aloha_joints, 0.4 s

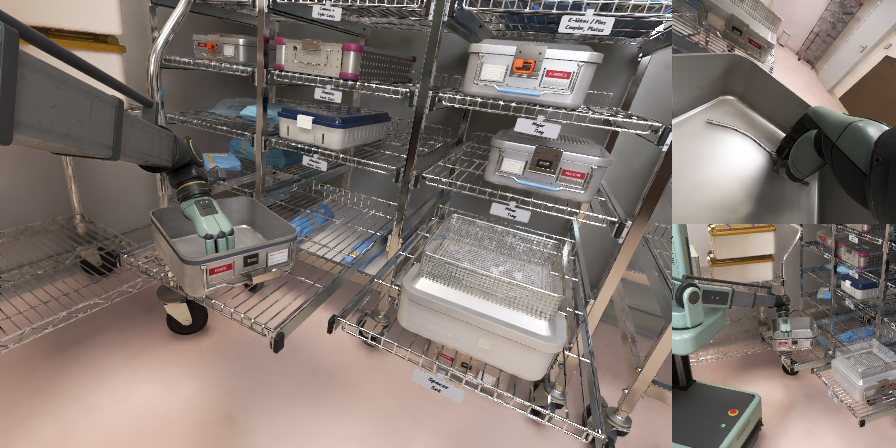R joints -72 69 142 149 -29 -100 139, 324 502 19, 5 -9 -99, 43 -89 10, 8, tips 16 35 124, 21 58 125, 4 57 125, -13 54 122. Torso joints 362. Camera 326 -160 414, 31 86 -41, 95 -29 10
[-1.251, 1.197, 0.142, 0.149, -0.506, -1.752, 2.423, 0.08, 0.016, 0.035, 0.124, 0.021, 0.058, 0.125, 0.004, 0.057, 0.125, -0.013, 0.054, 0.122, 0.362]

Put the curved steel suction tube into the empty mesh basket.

[-1.251, 1.225, 0.139, 0.146, -0.509, -1.778, 2.408, 0.00, 0.016, 0.048, 0.120, 0.020, 0.049, 0.123, 0.004, 0.053, 0.124, -0.012, 0.052, 0.122, 0.362]
